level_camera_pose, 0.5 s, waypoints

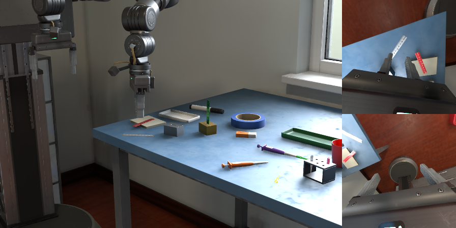R -360 331 1566, 0 100 0, -85 0 -53, 110. L -107 462 1566, -4 100 -7, -21 6 98, 35. Camera 533, -1 29 96, 100 2 0
R410583641500600500415500447110 L473615641496600493479506598035

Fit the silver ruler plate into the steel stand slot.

L472626638500600500515500599035
